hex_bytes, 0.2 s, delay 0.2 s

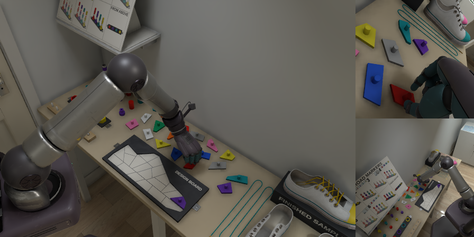R 61 918 734, 0 100 0, 71 0 -70, 9, tips 15 30 124, 15 64 126, 6 44 74, -10 40 66, -22 40 59. Camera 955, 0 69 72, 100 -1 0

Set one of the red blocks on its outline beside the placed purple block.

8087FD810800800800FFF80183480180A7D1801800800800800800800800800800
